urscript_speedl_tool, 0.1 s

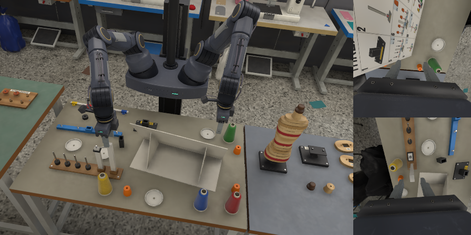R -222 851 724, 0 100 0, 15 0 99, 45. L 245 861 839, 0 100 0, 14 0 99, 60. Base. Camera 1099, 4 70 71, 100 -6 0

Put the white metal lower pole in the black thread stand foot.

speedl(in_tool([-0.003, 0.001, 0.023, 0.00, 0.00, 0.00]), a=5) # right
rq_move(150) # right
speedl(in_tool([0.000, 0.000, 0.000, 0.00, 0.00, 0.00]), a=5) # left
rq_move(115) # left
set_base([0.000, 0.000, 0.00])
